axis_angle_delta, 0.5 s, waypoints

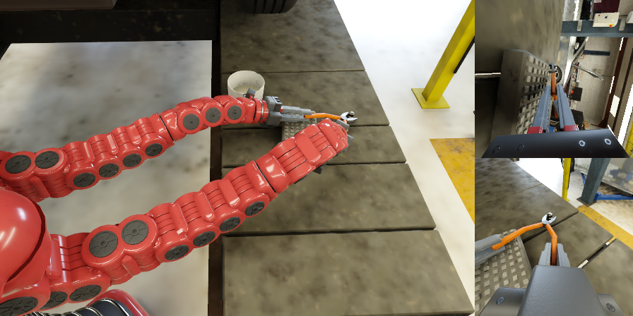R 884 -355 1111, 77 14 -63, 11 -99 -9, 11. L 871 -241 1120, 79 -54 -29, 33 -3 94, 11. Camera 197 -592 1810, 47 43 -77, 68 -73 1

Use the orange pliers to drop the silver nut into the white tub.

right position: 0.2 0.6 -0.1; rotation: -0.40 0.07 -0.91 3.5; gripper: 0.0
left position: 0.2 -0.7 0.0; rotation: 0.35 -0.11 0.93 3.7; gripper: 0.0
